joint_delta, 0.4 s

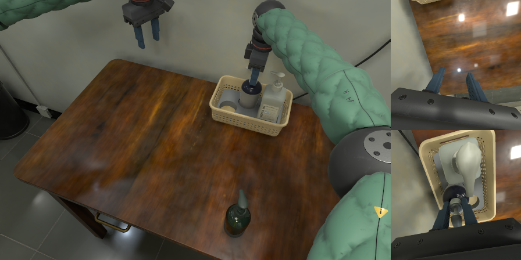R joints 94 -3 -106 44 105 -82 -62, 988 162 145, -2 0 -100, -96 -30 1, 26. L joints 91 60 -84 92 90 -97 -64, 826 462 254, 0 0 -100, -99 11 0, 48. Torso joints 597. Base. Camera 346 -75 722, 49 36 -79, 60 -80 0

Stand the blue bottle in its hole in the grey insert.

R500502499505497505503511 L500500500499500500500500 B500500500
